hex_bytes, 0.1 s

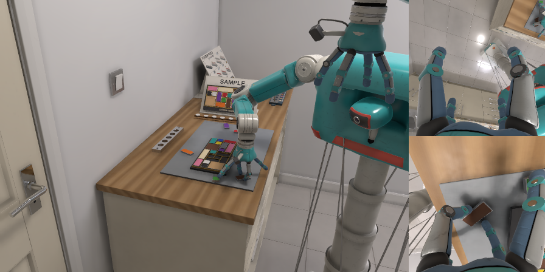R 158 670 1068, 0 100 1, -32 -1 95, 29, tips 0 -21 123, 96 0 108, 0 21 123, -96 0 108. L 298 194 638, 0 100 0, -69 0 73, 126, tips 0 73 123, 73 0 123, 0 -73 123, -73 0 123. Base. Camera 695, 1 43 90, 100 -2 0

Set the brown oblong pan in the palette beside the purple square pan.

800800800800800800D7B800800800800800800800800800800800800800800800800800800000800800800800800800800800800800800800800800800
